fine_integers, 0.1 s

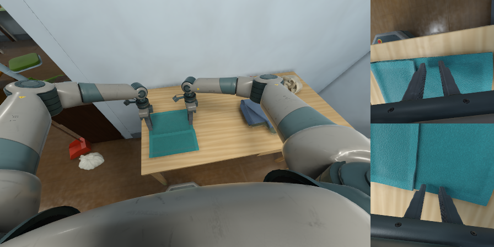R 573 -113 835, -22 -1 -98, 98 2 -22, 30. L 568 149 835, -22 0 -98, 98 2 -22, 30. Base. Head -9 57. Camera 126 -10 1524, 53 -8 -84, -15 -99 0
57341,-11255,83538,-20881,-21257,2378,3019,56819,14944,83533,-20865,-21207,2368,2951,0,0,0,-1515,10006

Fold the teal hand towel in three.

61464,-11185,85361,-21459,-21858,1106,3619,61034,15007,85357,-21537,-21884,1131,3548,10,4,2,-1512,10004
